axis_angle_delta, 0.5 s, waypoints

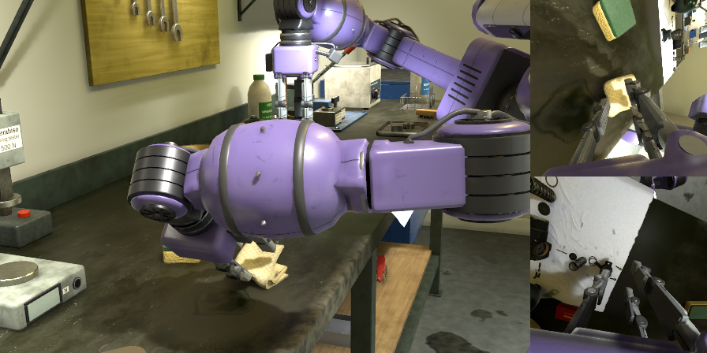R 430 -399 161, 0 0 -100, 50 87 0, 35. L 651 2 49, -49 -58 -65, -42 -50 76, 35. Camera 842 808 383, -26 -93 -25, -96 28 -3

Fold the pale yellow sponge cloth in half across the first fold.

right position: 0.0 0.0 0.0
left position: -0.6 -0.4 2.0; rotation: 0.76 -0.65 0.00 27.5; gripper: 0.7
